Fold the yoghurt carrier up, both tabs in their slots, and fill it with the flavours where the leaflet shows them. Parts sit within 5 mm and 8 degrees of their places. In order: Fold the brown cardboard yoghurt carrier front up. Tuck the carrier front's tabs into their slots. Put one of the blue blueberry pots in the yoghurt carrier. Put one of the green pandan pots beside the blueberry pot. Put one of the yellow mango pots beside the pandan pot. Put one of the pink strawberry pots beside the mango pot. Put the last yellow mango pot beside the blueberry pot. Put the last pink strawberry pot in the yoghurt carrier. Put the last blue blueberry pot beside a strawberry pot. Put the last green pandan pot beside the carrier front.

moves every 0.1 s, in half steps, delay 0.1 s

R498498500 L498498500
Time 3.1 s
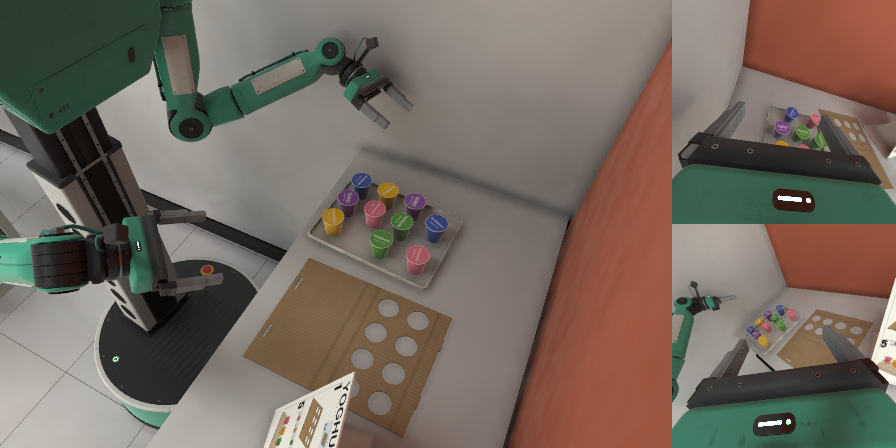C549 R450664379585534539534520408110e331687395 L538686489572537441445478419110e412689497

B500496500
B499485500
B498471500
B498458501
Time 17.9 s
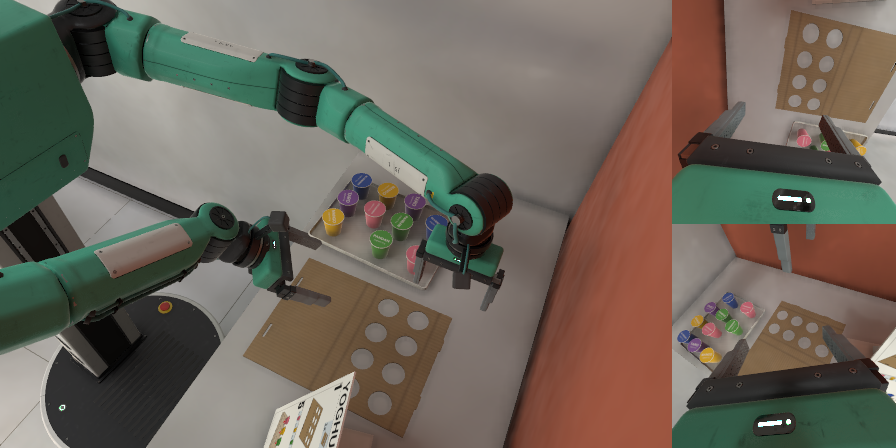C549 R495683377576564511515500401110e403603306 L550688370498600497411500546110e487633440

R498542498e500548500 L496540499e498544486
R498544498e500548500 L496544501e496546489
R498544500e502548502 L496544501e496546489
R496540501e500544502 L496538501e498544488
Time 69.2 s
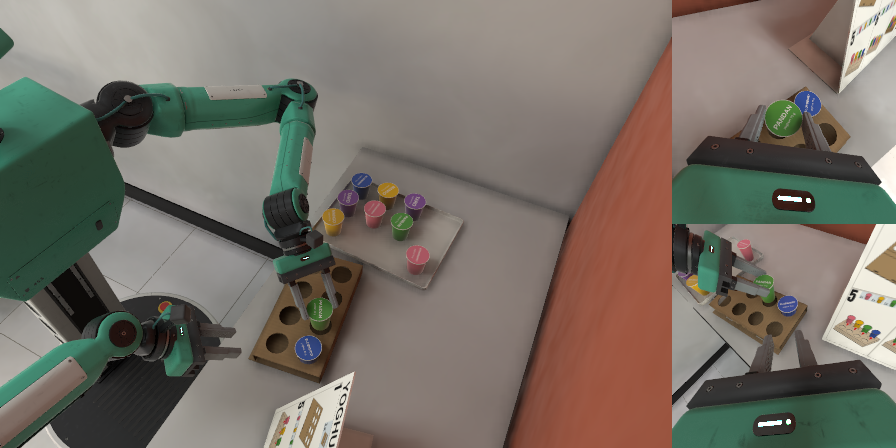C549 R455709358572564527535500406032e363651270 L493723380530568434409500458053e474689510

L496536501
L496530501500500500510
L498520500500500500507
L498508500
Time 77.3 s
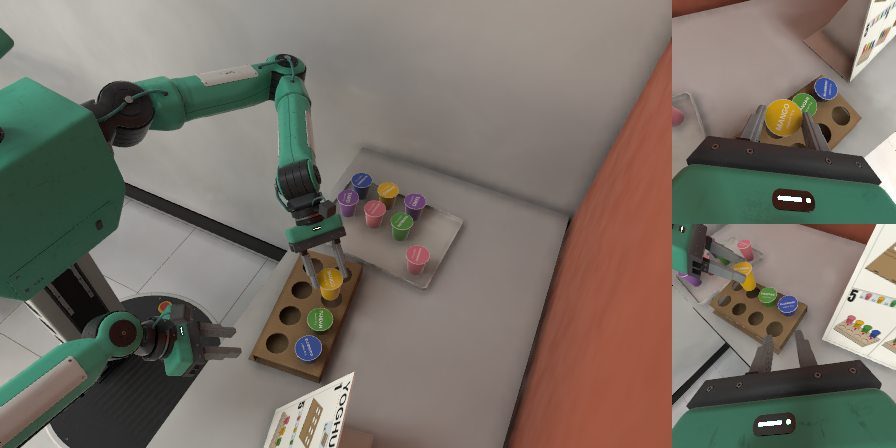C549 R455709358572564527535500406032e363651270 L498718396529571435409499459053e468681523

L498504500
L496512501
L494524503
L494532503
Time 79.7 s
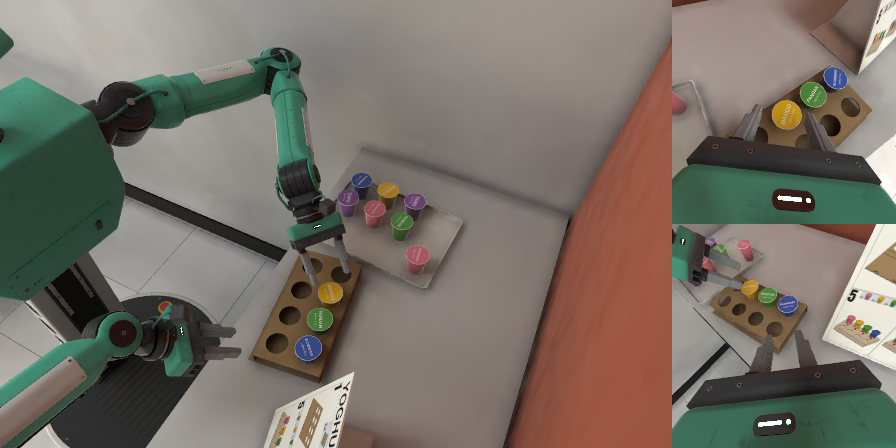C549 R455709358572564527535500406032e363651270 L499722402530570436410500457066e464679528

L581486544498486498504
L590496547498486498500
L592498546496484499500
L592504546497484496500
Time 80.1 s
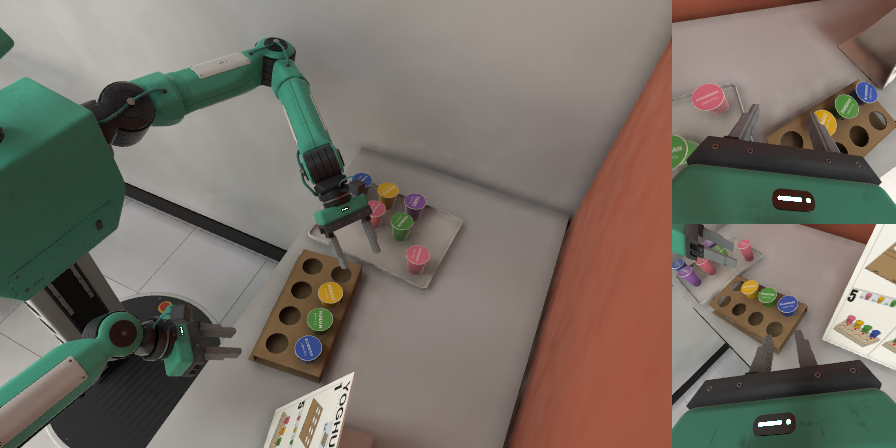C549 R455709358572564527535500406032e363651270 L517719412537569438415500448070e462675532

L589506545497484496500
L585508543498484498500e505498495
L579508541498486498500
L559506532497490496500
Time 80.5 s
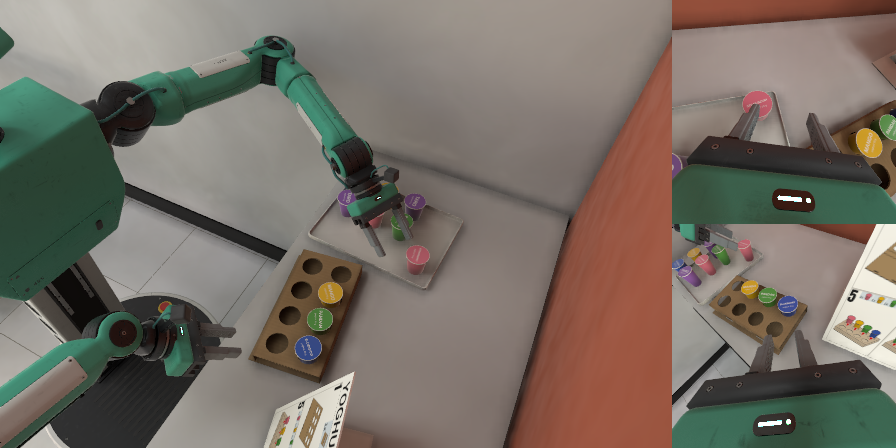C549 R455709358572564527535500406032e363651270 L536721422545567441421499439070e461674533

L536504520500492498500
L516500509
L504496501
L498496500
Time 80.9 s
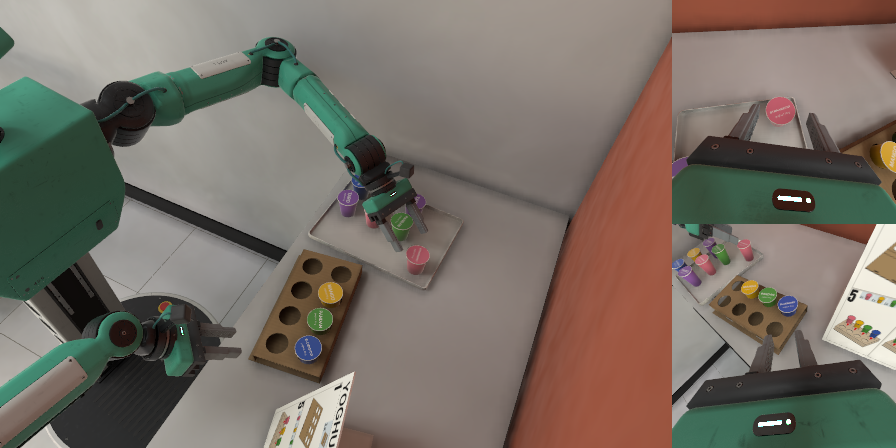C549 R455709358572564527535500406032e363651270 L543723426548566443424500435070e462674532

hold
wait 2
L499504496
L503512493
L508526488
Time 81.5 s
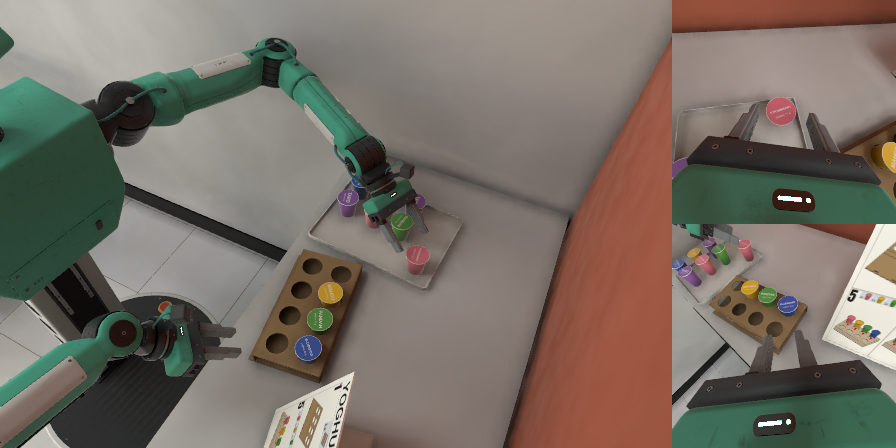C549 R455709358572564527535500406032e363651270 L544723425548566443424500435070e462675532

L511534484
L513534481
L512528486500500500478
L506518491
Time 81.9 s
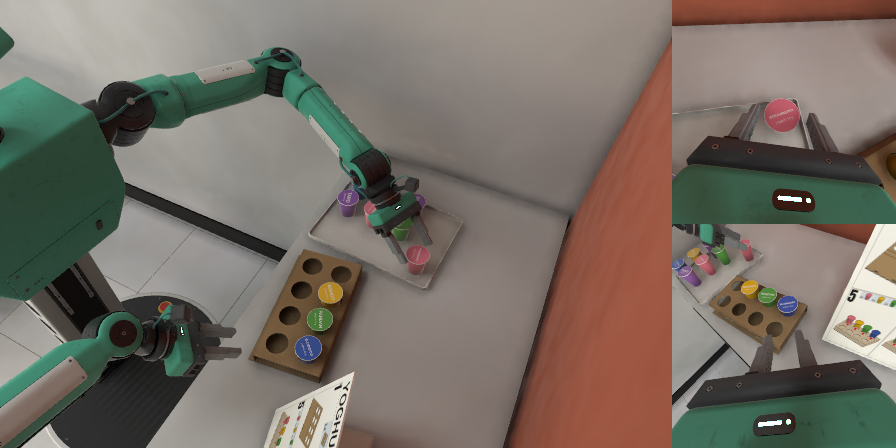C549 R455709358572564527535500406032e363651270 L547730422548566443424500435070e465679528

L501510494
hold
L498504498500500500500
hold
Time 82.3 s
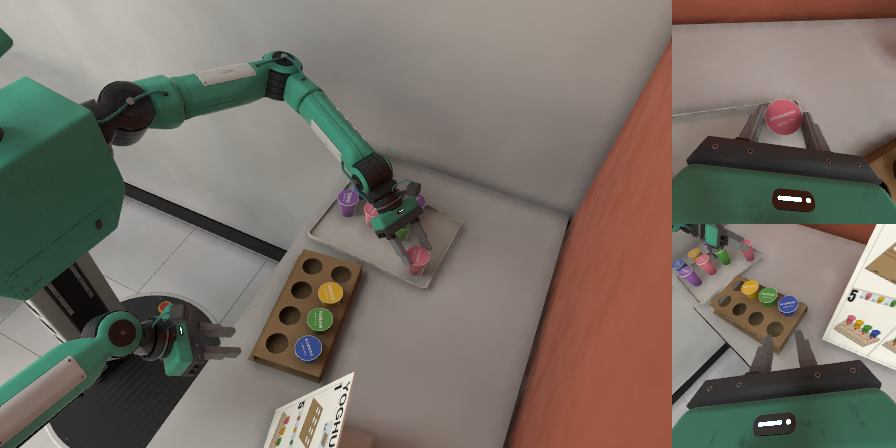C549 R455709358572564527535500406032e363651270 L548732421549566443424500435053e466681526

hold
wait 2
L498490498
L498472498
L493442497
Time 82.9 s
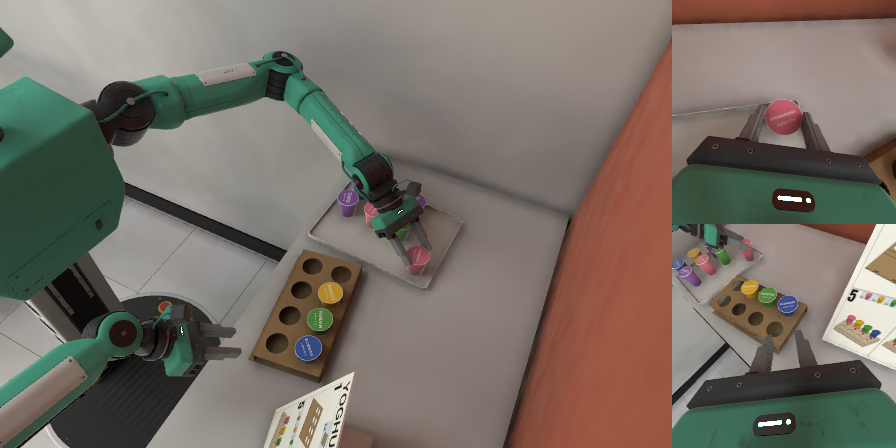C549 R455709358572564527535500406032e363651270 L548732421548566443424500435053e465681526

L481422497
L458424493500502498500
L435442487500506500500
L413462481500514500500
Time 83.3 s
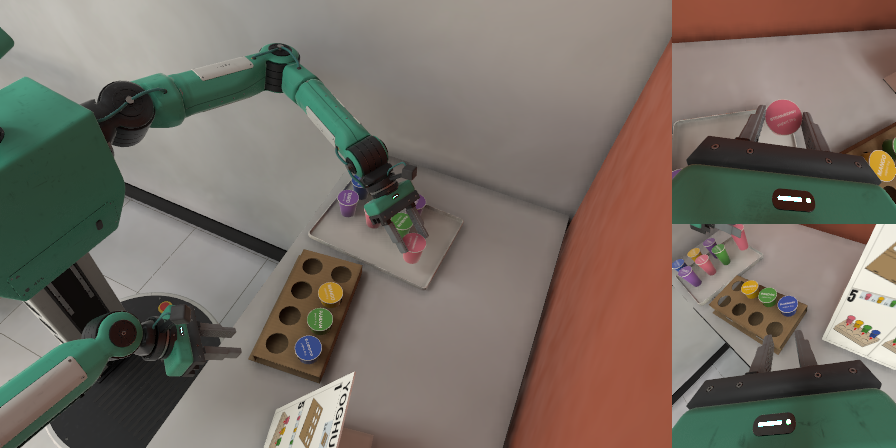C549 R455709358572564527535500406032e363651270 L544719420548566443424500436053e464677529

L399480480500522500500
L390494477500526500500
L388500478500526500500
L394508479500524500500
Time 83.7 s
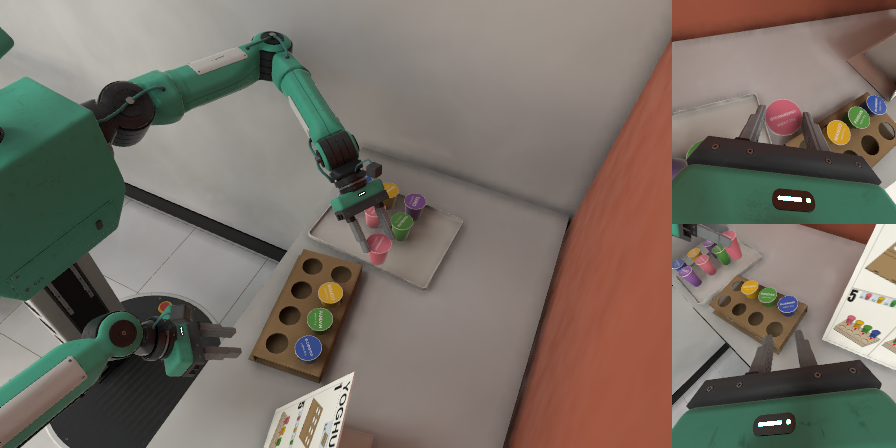C549 R455709358572564527535500406032e363651270 L521714415539566436414500448053e460672534

L407514482500520502500
L435516487
L460514491500504500500
L481508495
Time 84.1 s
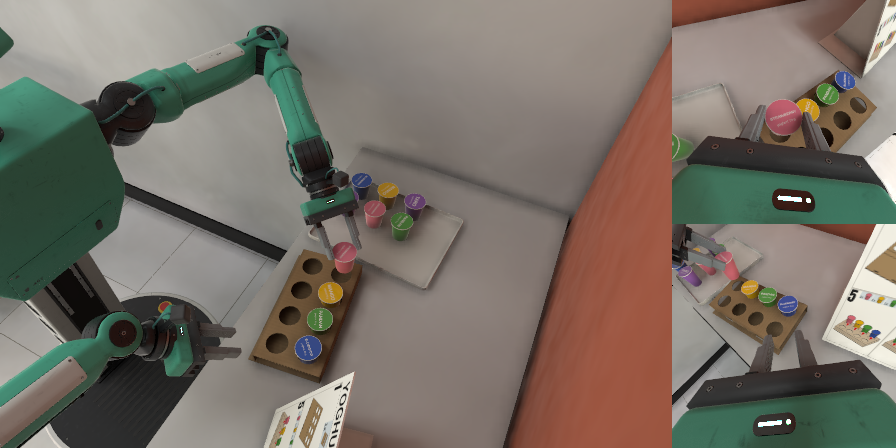C549 R455709358572564527535500406032e363651270 L505717412531566432409500458053e457670537

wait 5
L498496500
hold
hold
hold
L498504500
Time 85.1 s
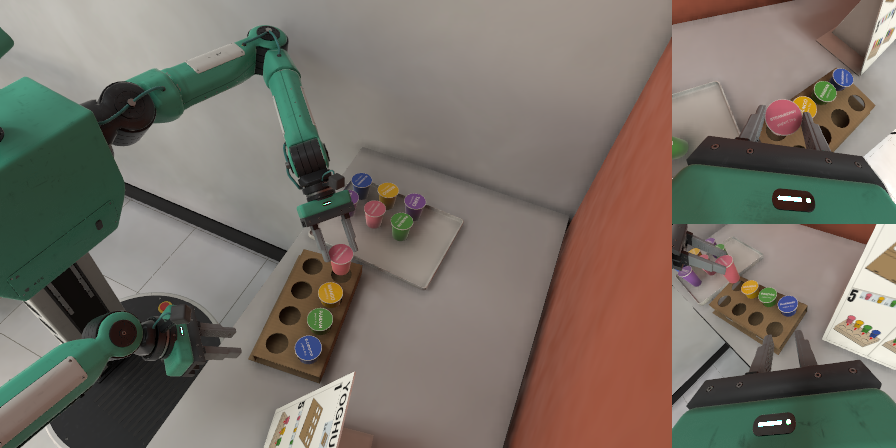C549 R455709358572564527535500406032e363651270 L504717412531566432409500458053e457670537

L498512502
L496524503
L495534505
L494540503
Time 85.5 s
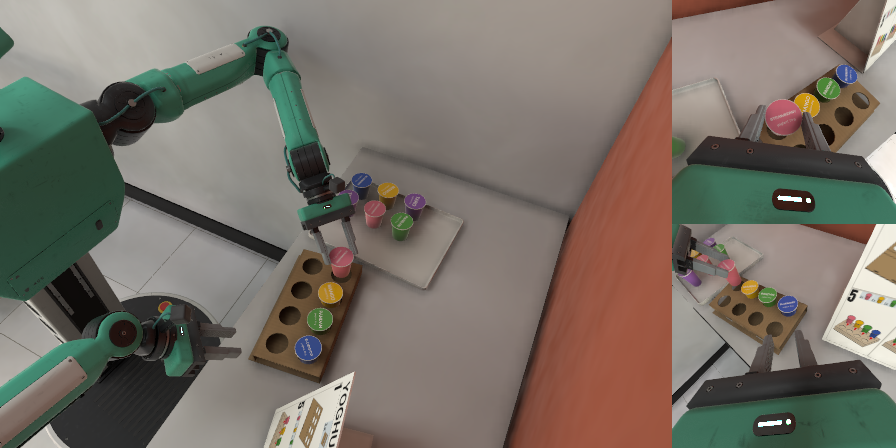C549 R455709358572564527535500406032e363651270 L504720412531566432409500458053e457670537

L496540503
L498534500
L498528500500500500510
L496518499500500500507
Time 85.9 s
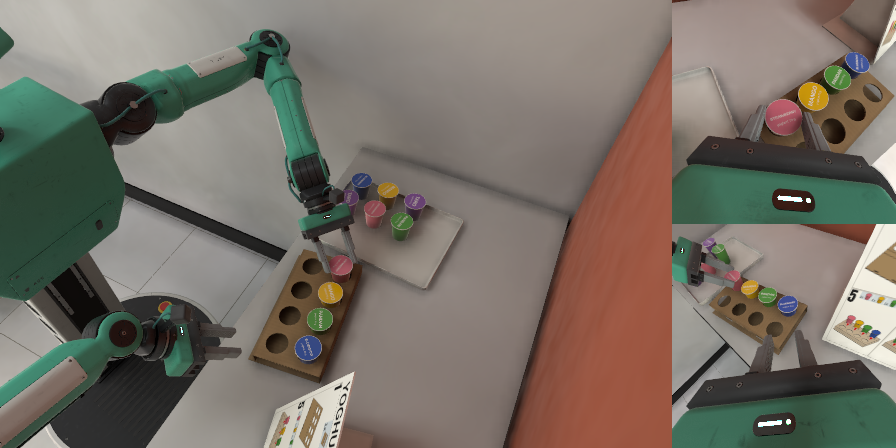C549 R455709358572564527535500406032e363651270 L504730413531566432409500458054e457672537

L496510501
hold
hold
L498498498
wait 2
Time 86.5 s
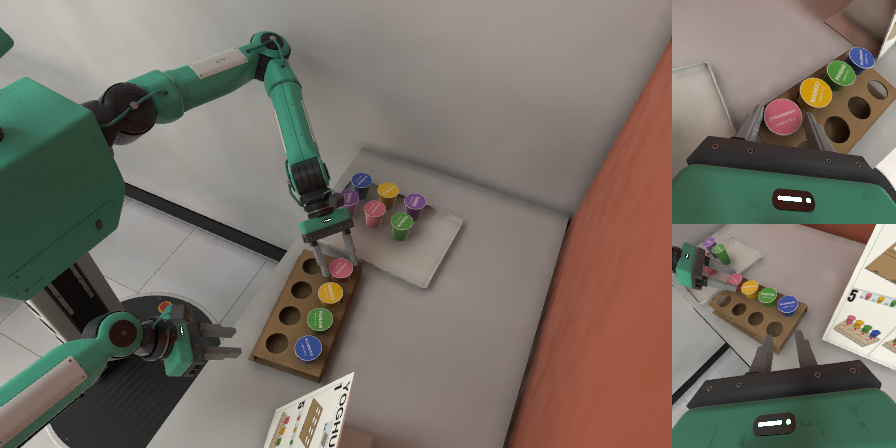C549 R455709358572564527535500406032e363651270 L503732413531566432409500458060e458673536

hold
L496488503
L495474507
L490458514
L489446518500498500503
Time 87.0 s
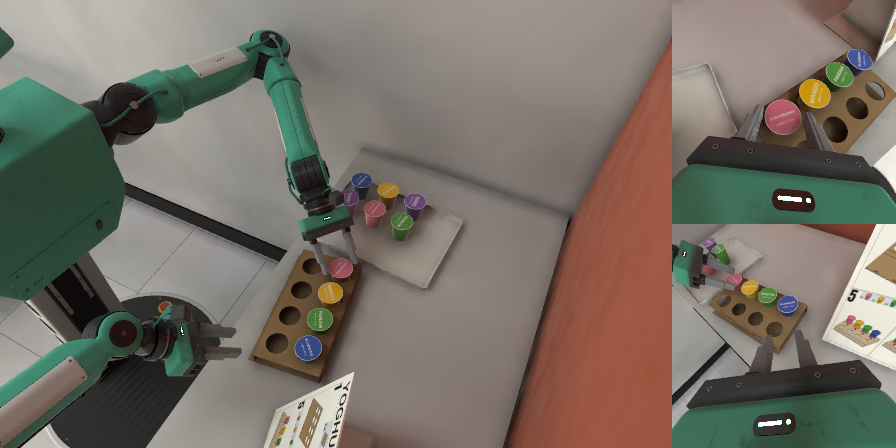C549 R455709358572564527535500406032e363651270 L503730413531566432409500458060e457672537

L497450519500490500500
L504462513500482500505
L516480507500474500500
L524492500500468500500
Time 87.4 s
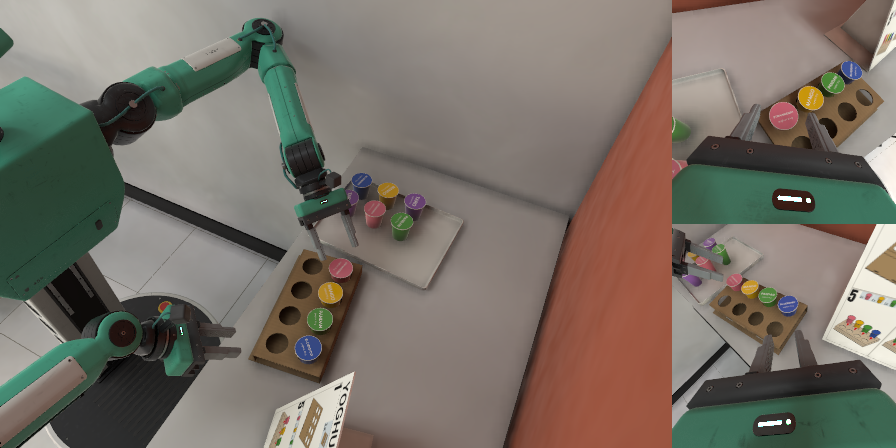C549 R455709358572564527535500406032e363651270 L503720417536566434412500452068e454667540

L530498495500466500500
L532498496500466500500e526526473
L536496498500464498500
L539494501500464498503
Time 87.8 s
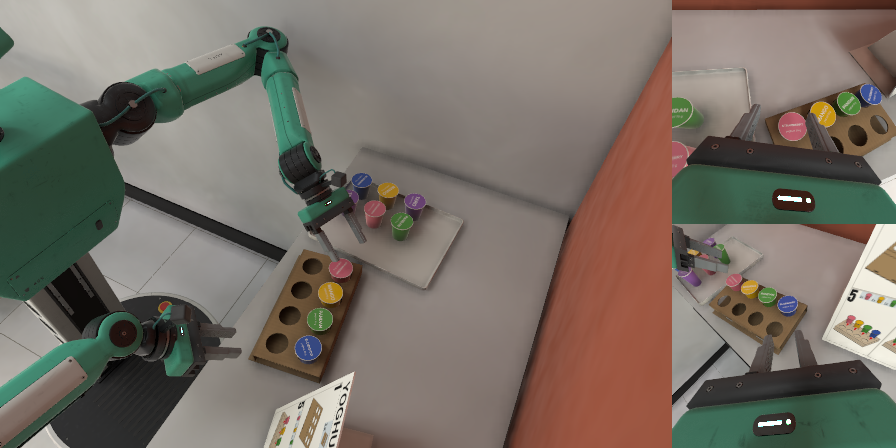C549 R455709358572564527535500406032e363651270 L508720417548567443424499435068e458671537

L540498505500466500500
L544496508500466500500
L547496514500466500500
L551498525500468500500
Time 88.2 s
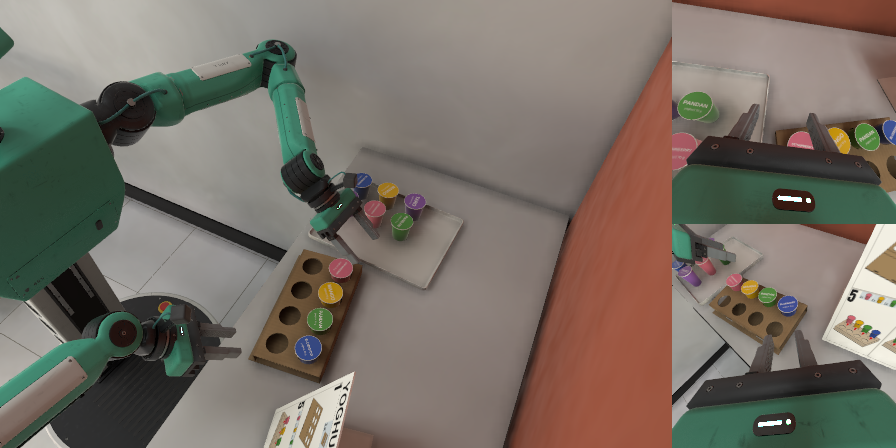C549 R455709358572564527535500406032e363651270 L519719418562566459446499416071e462677531

L550500542500468500500
L545500557502466500500
L534502573502466502500
L522504586500466502500
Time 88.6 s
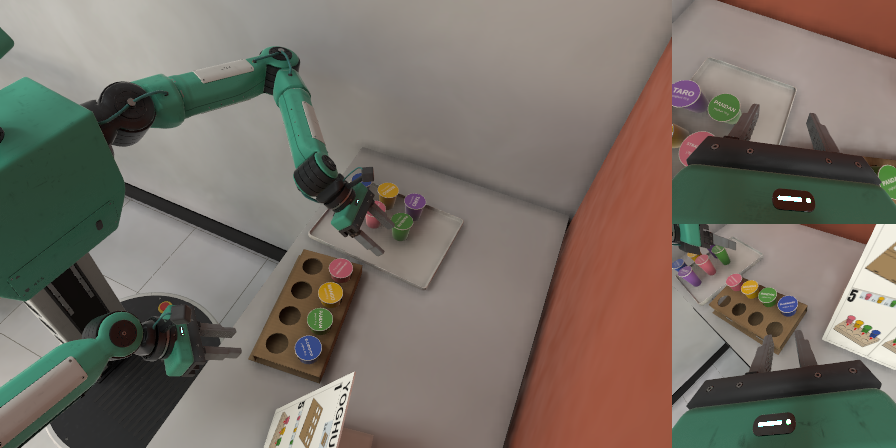C549 R455709358572564527535500406032e363651270 L530720426570567476468499405071e464679529

L511504594500466500500
L503502595500468500500
L495502596502468500500
L489502597502466500500
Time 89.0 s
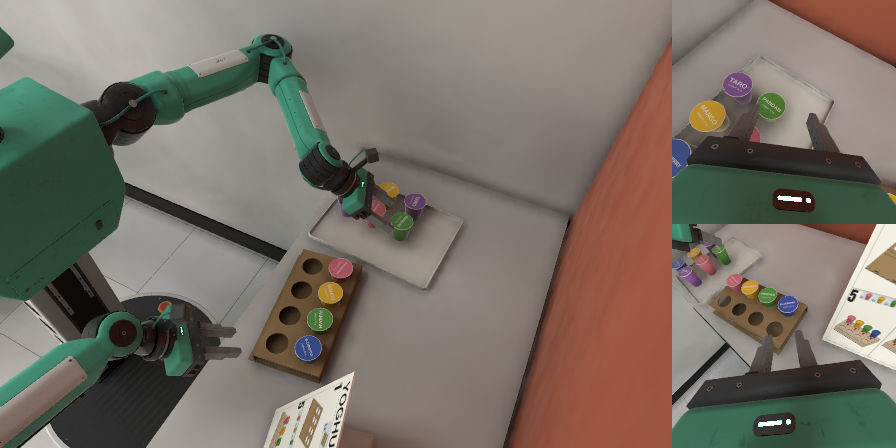C549 R455709358572564527535500406032e363651270 L533721446573568493492499400071e459673536

L485502594500468500500
L484500590500470500500
L484500570502476500500
L488500545502484502500
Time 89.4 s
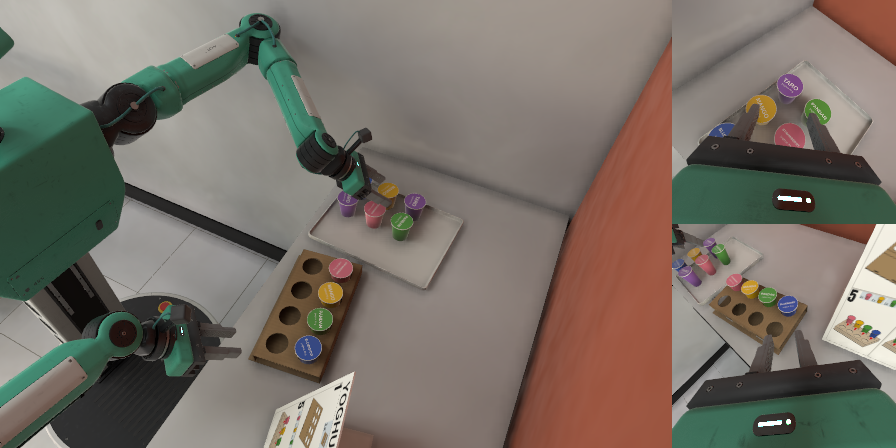C549 R455709358572564527535500406032e363651270 L531722466573567511515499401071e452663542

L494500521
L497498509500498500500
hold
hold
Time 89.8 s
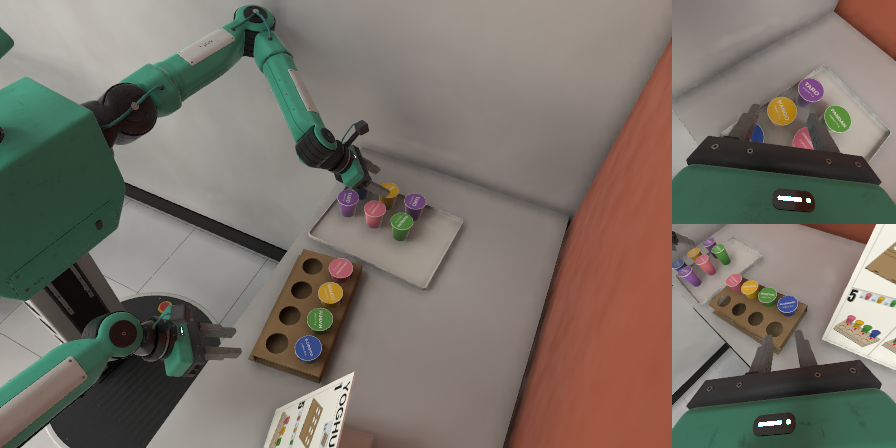C549 R455709358572564527535500406032e363651270 L529722472572568516523500403071e449660544

L502504498
L506512501
L513524504
L518532507
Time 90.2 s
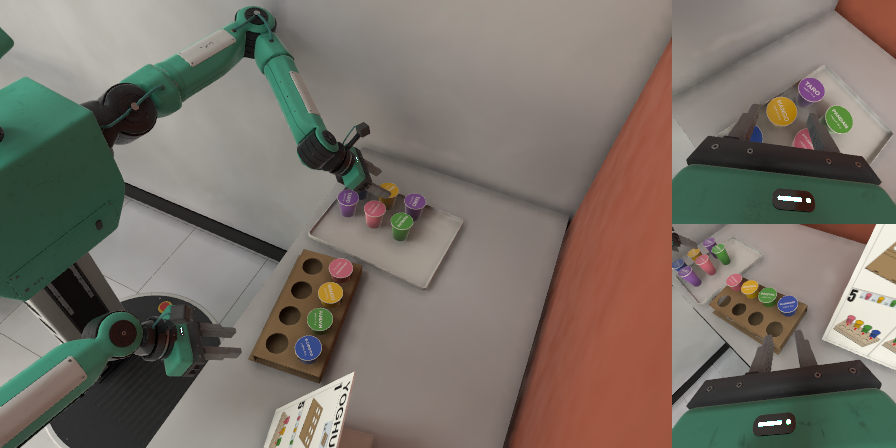C549 R455709358572564527535500406032e363651270 L530724472572568516522500403071e450661544

L519536505
L517530505500500500478
L511518504
L504506501
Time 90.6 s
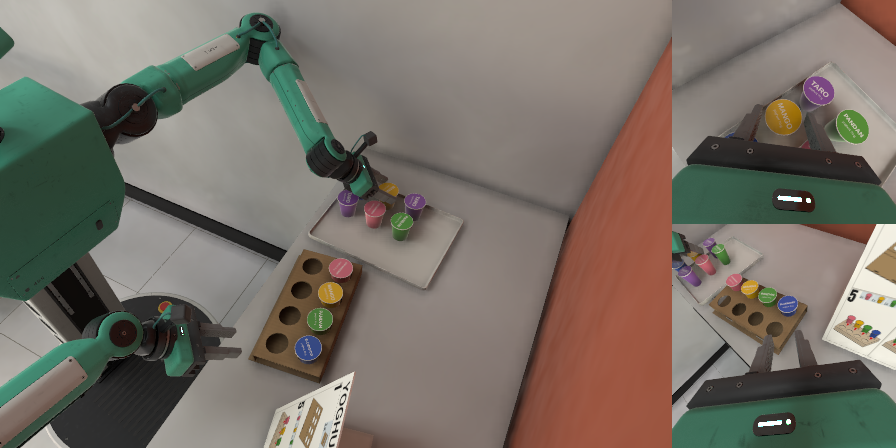C549 R455709358572564527535500406032e363651270 L535732474572568516523500403054e452665542

L500504500
hold
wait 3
L500490500
L498474500
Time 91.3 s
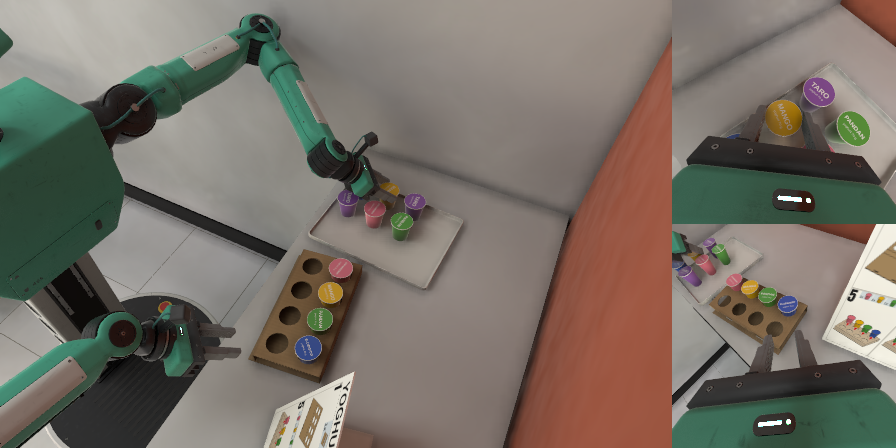C549 R455709358572564527535500406032e363651270 L535732474572567516522500403053e452665542

L495444497
L490424490
L479426473500502500500
L469440455500506498500
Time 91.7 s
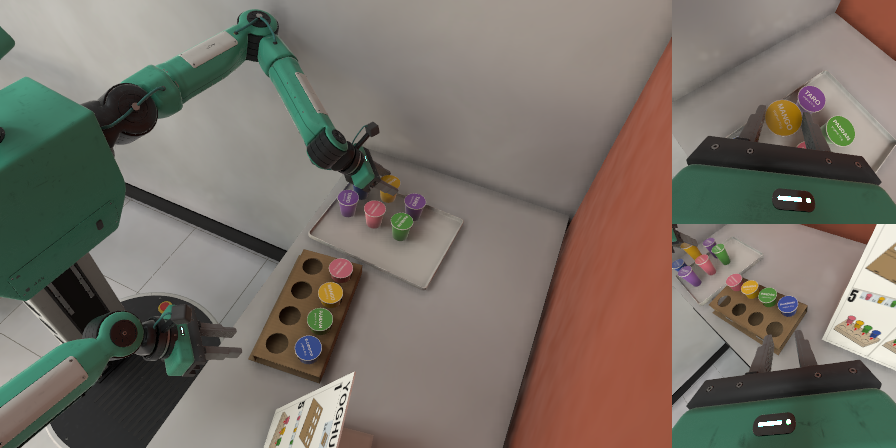C549 R455709358572564527535500406032e363651270 L535723473571568516522500403053e451662543

L460462436500516500500
L454480423500524500500
L448490418500530500500
L449496418500534500500
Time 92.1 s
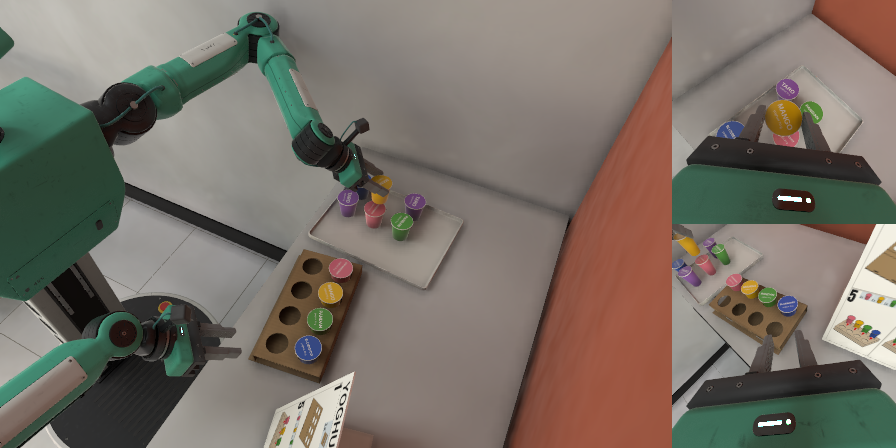C549 R455709358572564527535500406032e363651270 L529714463573568510514500401053e453664541

L449498418500534500500
L446498416500534498500e521522480
L446498416500536498500
L446496414500536500500
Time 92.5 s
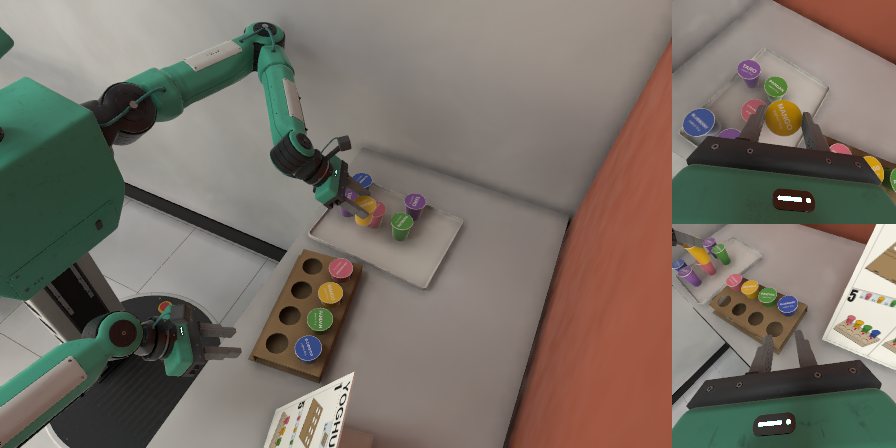C549 R455709358572564527535500406032e363651270 L517714443573568491487500401053e456669538

L446498416500534500500
L446498416500534500500
L447498418500536500500
L444498417498536500500
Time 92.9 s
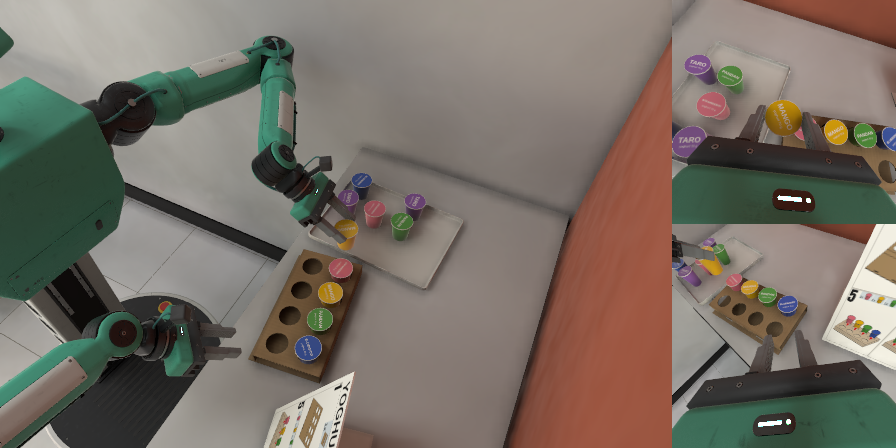C549 R455709358572564527535500406032e363651270 L506714425568568472462500407053e461675533

L445498419498534500500e529530458
L442498417500534500500
L442496417500536500500
L442498417500536500500
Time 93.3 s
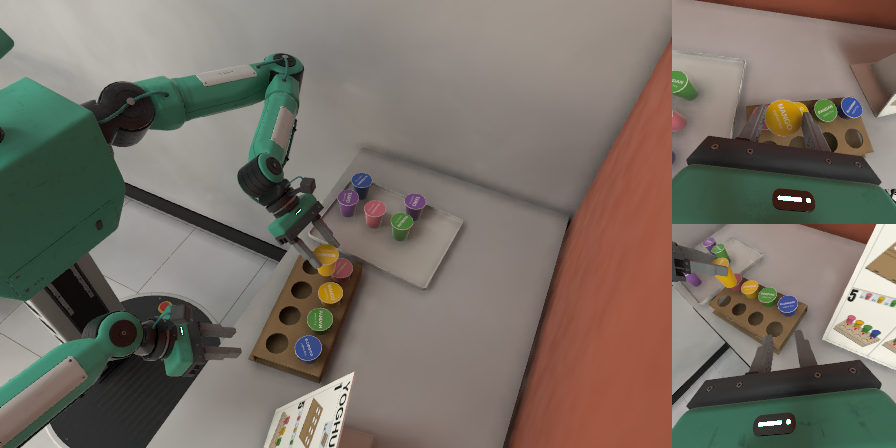C549 R455709358572564527535500406032e363651270 L495714407559568456440500420053e467682524

L443498419500534500500
L443498419500534500500
L443498419498534500500e527522436
L443498421498534500500e525520437
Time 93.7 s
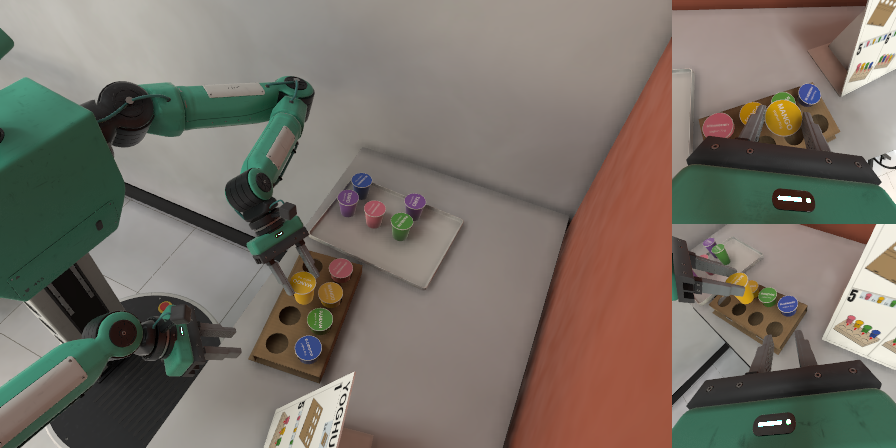C549 R455709358572564527535500406032e363651270 L483714389545568442421500438053e473690511

L448504428500528500500e521526435
L454512437500522500500e515528438
L467514455500512500500
L481512475
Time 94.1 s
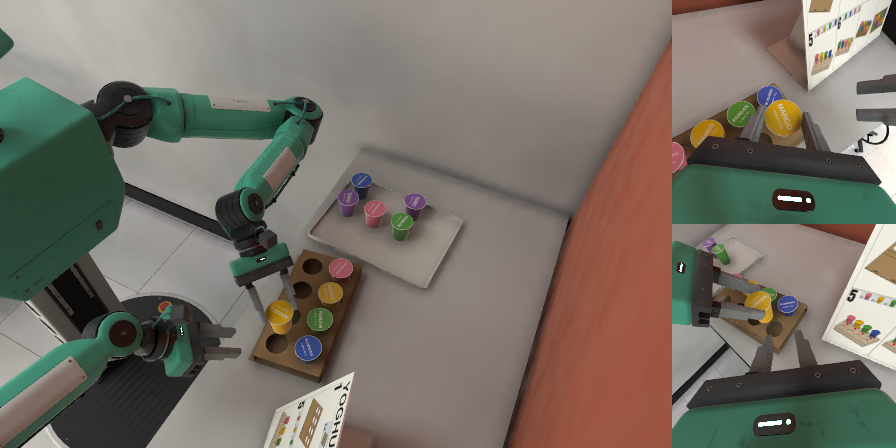C549 R455709357572564527535500406032e363651270 L473715373532568434410500456053e478695498

L488506490
hold
hold
hold
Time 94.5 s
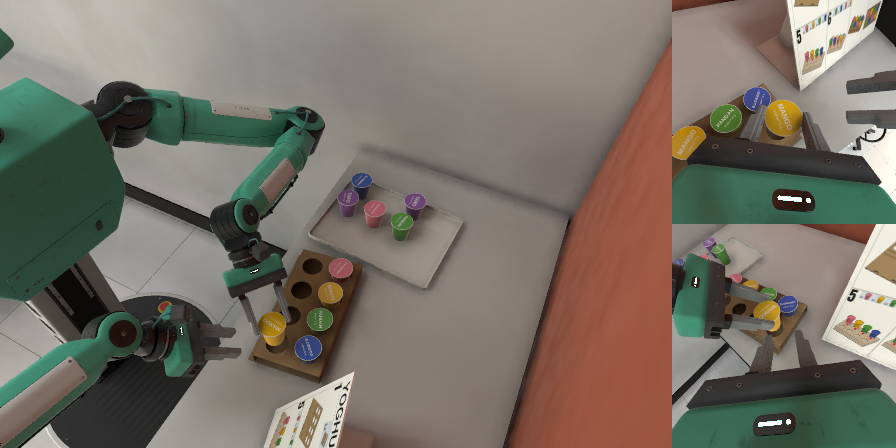C549 R455709358572564527535500406032e363651270 L470717370531568433409500458053e479698494

L498504500
L498514500
L498526502
L496536503
L496540503
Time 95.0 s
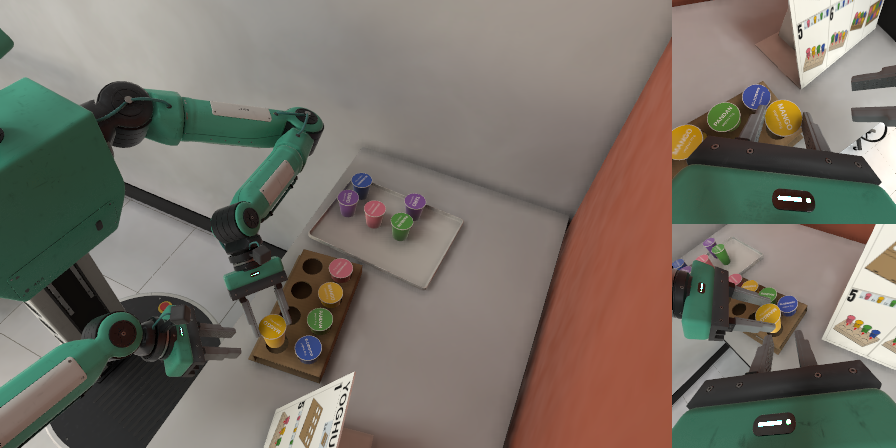C549 R455709357572564527535500406032e363651270 L470720370531568433409500458053e478699494

L498540502
L498536502
L498530500500500500510
L498518500500500500507
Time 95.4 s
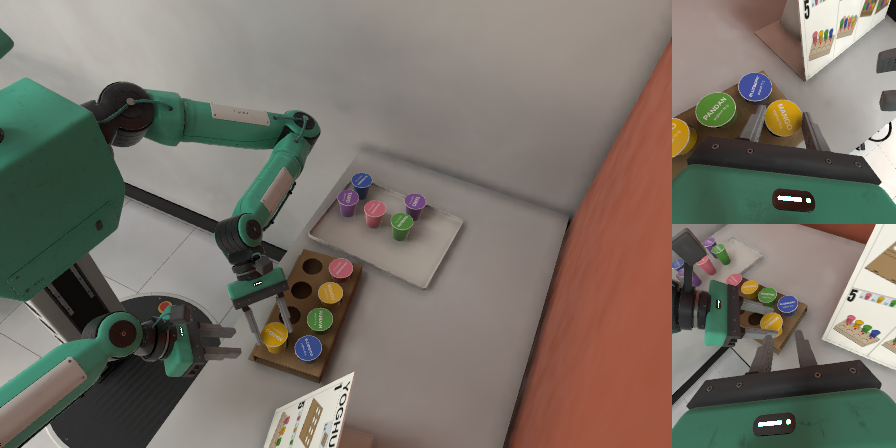C549 R455709357572564527535500406032e363651270 L470728370531568433409500458053e475703496

L498508500
L498504500
hold
hold
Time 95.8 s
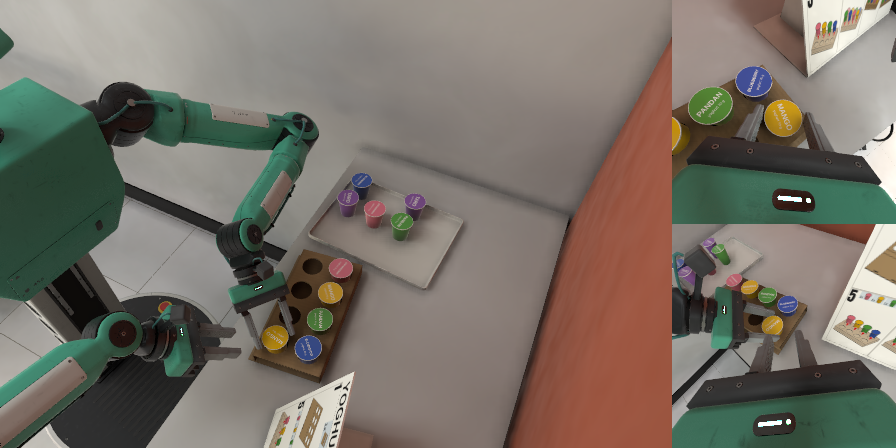C549 R455709357572564527535500406032e363651270 L470732370531568433409499458060e474705497

hold
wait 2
L496486503
L495474507
L493456516e510474508
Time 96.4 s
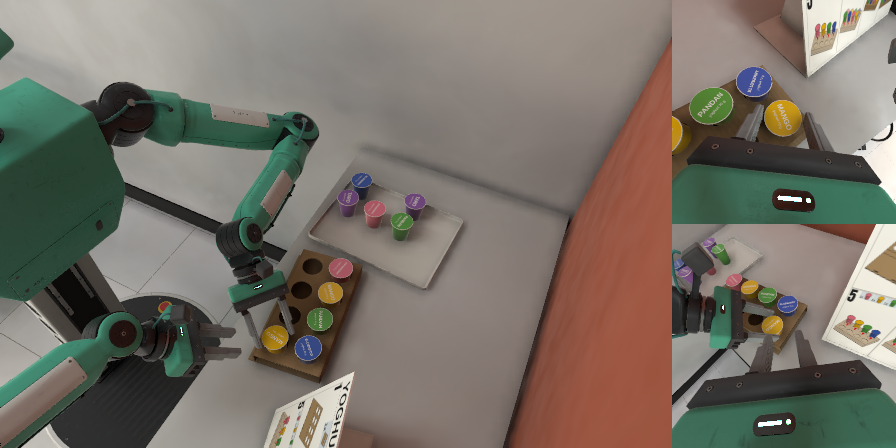C549 R455709357572564527535500406032e363651270 L470731370531568433409499458060e474705497

L496446525500498500510e511462516
L515450538500492500500
L537466548500484500500
L555484559500478500500
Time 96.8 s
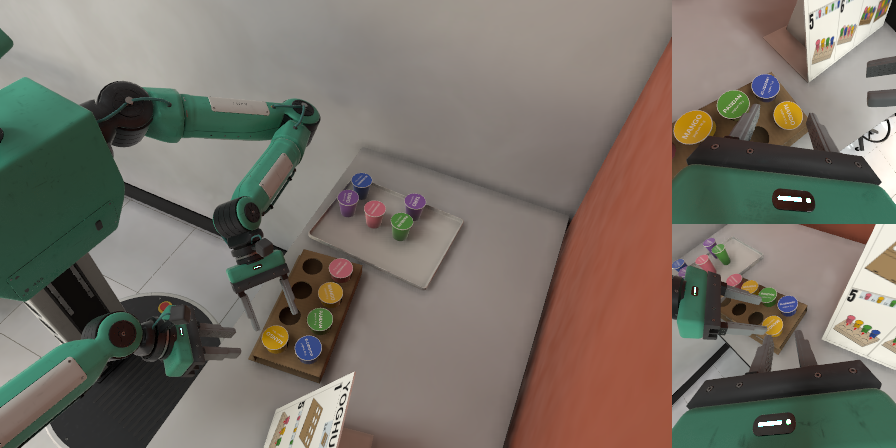C549 R455709357572564527535500406032e363651270 L472721377534568435411499454070e476698501

L567496567500474500500
L567502575500472500500
L562502584500470500500
L555502592502470500500e470452569
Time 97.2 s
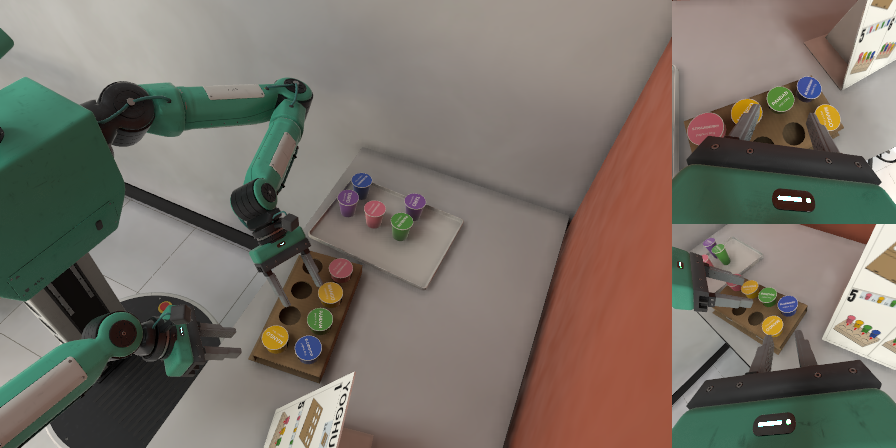C549 R455709358572564527535500406032e363651270 L486721392545568442422499437070e471691514

L550502595502472500500
L548500595500476498500
L548500597500480498500
L548500599502486500500
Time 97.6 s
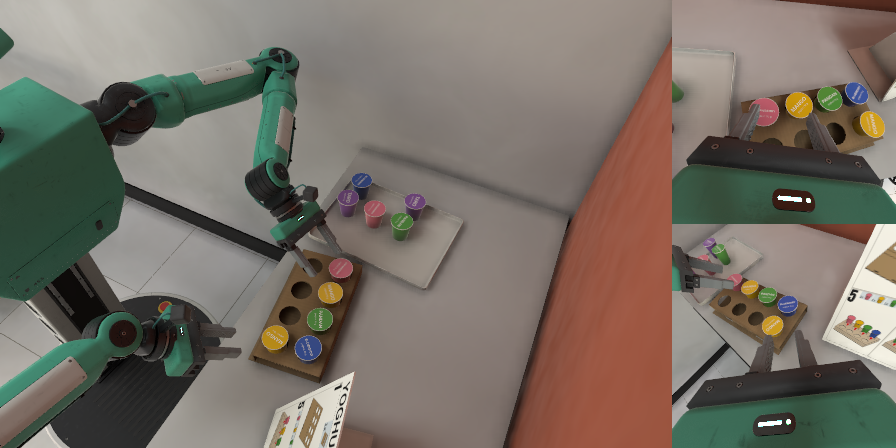C549 R455709358572564527535500406032e363651270 L497721412556568452435499424070e463680529

L546500597502492500500
L546500597500498500500
L546500595500502500500
L546500595500510500500
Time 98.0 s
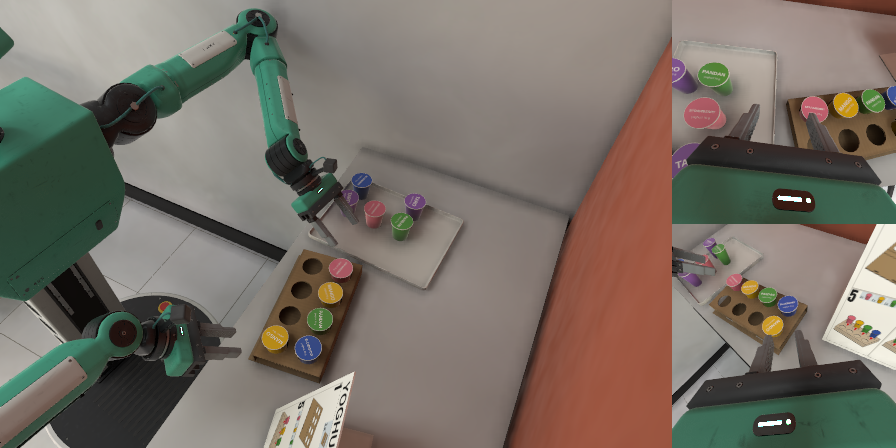C549 R455709358572564527535500406032e363651270 L507722434558568455439499421070e451662543

L543500590500516500500
L537500579502516500500e462444515
L531498568500518500500e478450502
L527498558500518500500e487446496
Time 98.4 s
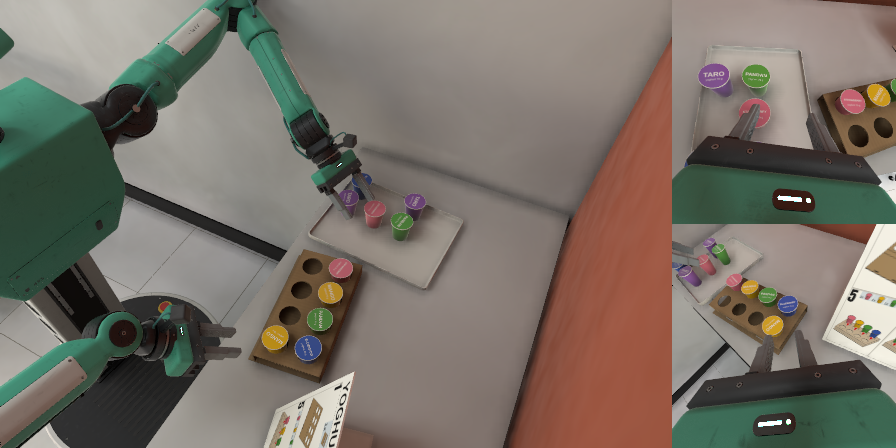C549 R455709358572564527535500406032e363651270 L515722450553569450432500426070e440646549

L523496547500514500500e498456490
L516498532500510500500e501476494
L507496517
hold
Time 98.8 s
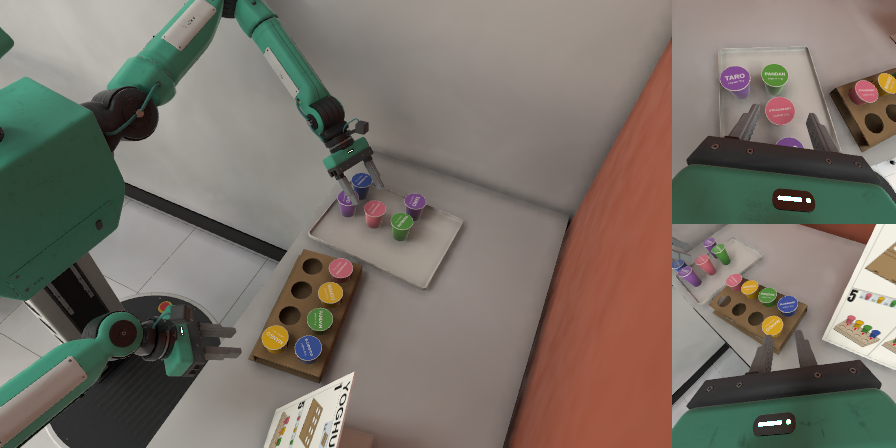C549 R455709358572564527535500406032e363651270 L521722461547568445425499434070e438637548

hold
hold
hold
L499504496
L503512491
